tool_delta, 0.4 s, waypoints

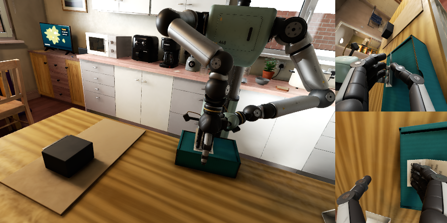R 169 387 503, -4 98 -19, 21 19 96, 94, tips 0 -56 145, 23 56 146, 0 55 147, -23 55 147. L 205 373 635, -90 27 -34, 9 88 47, 8, tips 0 7 145, 23 -20 147, 0 -19 146, -23 -19 146. Base. Camera 1313, 4 43 90, 100 -9 0

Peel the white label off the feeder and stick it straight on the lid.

R500502507502500500502t500500500i500497501m500501501r500501501 L506503496500500500503t500504499i500500500m500500500r500500500 B500500500
